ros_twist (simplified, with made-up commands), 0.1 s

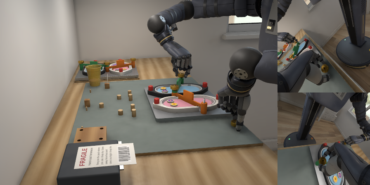R 419 -128 76, -4 -4 -100, -70 71 0, 12, tips 15 28 124, 15 65 125, 6 45 62, -10 43 56, -22 41 51. L 345 220 24, 0 0 -100, 26 97 0, 25, tips 15 -19 124, 15 -74 125, 6 -44 74, -10 -41 66, -21 -40 59. Base. Camera 682 869 360, -8 -94 -33, -99 10 -3

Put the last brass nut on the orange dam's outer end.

right_twist: {linear: {x: 0.000, y: 0.000, z: 0.000}, angular: {x: 0.00, y: 0.00, z: 0.00}}
right_gripper: {position: 0.000}
right_thumb: {thumb_x: 0.000, thumb_y: 0.000, thumb_z: 0.000}
right_index: {index_x: 0.000, index_y: 0.000, index_z: 0.000}
right_middle: {middle_x: 0.000, middle_y: 0.000, middle_z: 0.000}
right_ring: {ring_x: 0.000, ring_y: 0.000, ring_z: 0.000}
right_little: {little_x: 0.000, little_y: 0.000, little_z: 0.000}
left_twist: {linear: {x: 0.000, y: 0.000, z: 0.000}, angular: {x: 0.00, y: 0.00, z: 0.00}}
left_gripper: {position: 0.023}
left_thumb: {thumb_x: -0.003, thumb_y: -0.020, thumb_z: 0.000}
left_index: {index_x: 0.000, index_y: 0.016, index_z: 0.000}
left_middle: {middle_x: 0.000, middle_y: 0.000, middle_z: 0.000}
left_ring: {ring_x: 0.000, ring_y: 0.000, ring_z: 0.000}
left_little: {little_x: 0.000, little_y: 0.000, little_z: 0.000}
cmd_vel: {linear: {x: 0.000, y: 0.000}, angular: {z: 0.00}}
